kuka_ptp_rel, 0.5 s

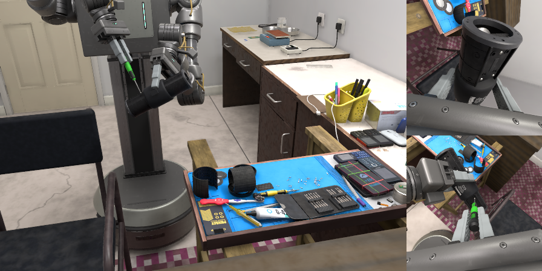R joints 124 14 -107 120 -54 -9 141, 514 0 323, 47 35 -81, 78 -59 20, 16. L joints 28 -3 -22 126 12 -104 -110, 571 99 234, 72 -24 -65, 50 -46 73, 69. Torso joints 662. Camera 1620 47 611, -88 15 -46, 18 98 -3

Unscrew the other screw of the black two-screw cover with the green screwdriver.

R: PTP_REL {A1 2.18, A2 -0.84, A3 -2.97, A4 -0.63, A5 3.48, A6 2.72, A7 -59.92}
R: GRIP(0.0)
L: PTP_REL {A1 0.06, A2 -0.03, A3 0.05, A4 0.02, A5 0.02, A6 -0.09, A7 -0.05}
L: GRIP(50.3)
